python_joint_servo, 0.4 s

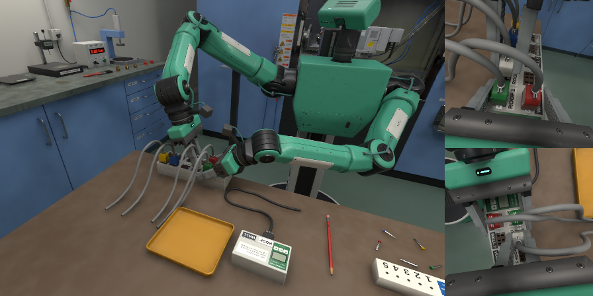R joints -36 129 19 91 -38 64 -79, 586 -429 78, 3 32 -95, 100 -9 0, 17. L joints 68 -21 -63 54 -99 57 -36, 565 -405 35, -8 -81 -57, -100 10 0, 78. Torso joints 484. Camera 1148 -218 460, -84 -20 -50, -25 97 3
right.servo_j([-0.624, 2.248, 0.325, 1.590, -0.662, 1.116, -1.382])
right.gripper.move(0.017)
left.servo_j([1.195, -0.373, -1.091, 0.940, -1.721, 0.989, -0.629])
left.gripper.move(0.078)
torso.move(0.484)

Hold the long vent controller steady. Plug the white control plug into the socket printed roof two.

right.servo_j([-0.672, 2.242, 0.334, 1.581, -0.658, 1.091, -1.399])
right.gripper.move(0.000)
left.servo_j([1.188, -0.381, -1.101, 0.915, -1.726, 0.986, -0.640])
left.gripper.move(0.068)
torso.move(0.483)
